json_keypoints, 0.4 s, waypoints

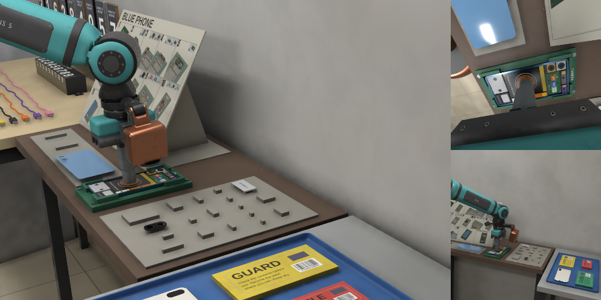R 456 -386 30, 0 0 -100, 96 -27 0, 0. Camera -235 -1386 504, 64 68 -34, 71 -70 -6
{"arm": {"points": [455.9, -386.2, 150.2, 446.7, -383.7, 30.2, 466.0, -389.1, 30.3]}}

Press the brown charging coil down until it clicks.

{"arm": {"points": [459.4, -390.5, 160.1, 450.0, -387.6, 40.1, 469.2, -393.1, 40.2]}}
